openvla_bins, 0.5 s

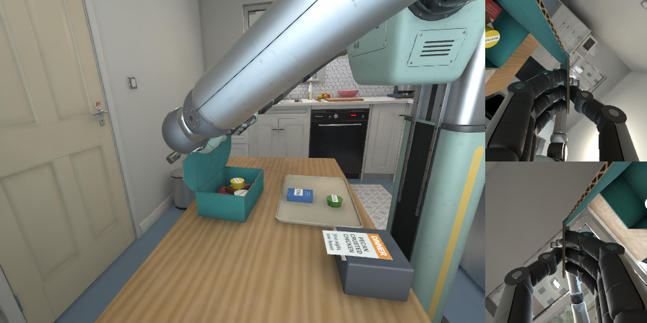R -40 -124 752, -52 48 -70, 61 79 8, 0, tips 0 -11 145, 23 7 146, 0 5 146, -23 3 146. L -88 -78 610, 2 -12 99, -61 -79 -8, 0, tips 0 10 145, 23 -7 147, 0 -6 146, -23 -5 146. Base. Camera 359, -4 -95 -32

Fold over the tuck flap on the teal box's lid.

135 140 130 149 103 196 1 128 128 128 128 128 128 128 128 128 128 127 128 134 140 130 149 103 195 0 128 128 128 128 128 128 128 128 128 128 128 128 128 128 128
